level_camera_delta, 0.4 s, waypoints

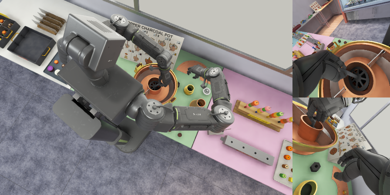R 288 1035 429, -6 100 6, -70 -9 71, 25, tips 13 21 105, 20 58 106, 5 58 105, -8 34 56, -18 33 50. L 88 1026 373, -28 96 6, -53 -21 82, 4, tips 13 -30 104, 20 -46 105, 5 -47 105, -9 -34 48, -18 -34 43. Base. Camera 1228, 0 96 26, 100 0 0

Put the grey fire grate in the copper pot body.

R500500500500500500501t500500500i500500500m500500500r500500499l500500500 L472503506492500468496t501489496i498506498m500506497r500500500l500499500 B500500500
